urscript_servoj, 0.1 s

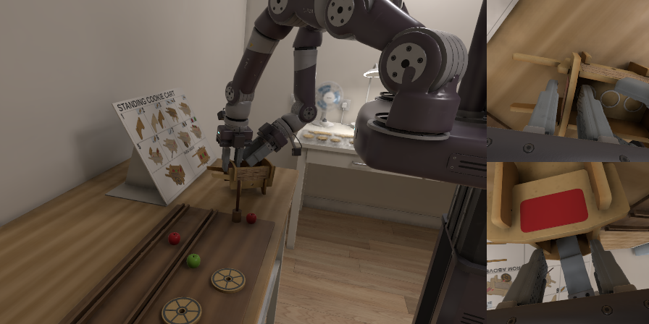R joints 2 35 52 98 -40 -55 -3, 450 -82 105, 58 51 -63, -65 76 2, 53. L joints -29 60 9 80 1 24 159, 489 -48 81, 9 -6 -99, -75 -66 -3, 26. Torso joints 856. Base. Camera 114 819 432, 34 -88 -33, -92 -38 7
servoj([0.0271, 0.6191, 0.9124, 1.7115, -0.7021, -0.9605, -0.0599]) # right
rq_move(110) # right
servoj([-0.5005, 1.0508, 0.1657, 1.3982, 0.0230, 0.4221, 2.7772]) # left
rq_move(184) # left
set_torso([0.856])
set_base([0.000, 0.000, 0.0000])

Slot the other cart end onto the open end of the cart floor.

servoj([0.0245, 0.6249, 0.9117, 1.7075, -0.7010, -0.9543, -0.0576]) # right
servoj([-0.5006, 1.0327, 0.1637, 1.4086, 0.0226, 0.4317, 2.7778]) # left
set_base([0.000, 0.000, -0.0002])
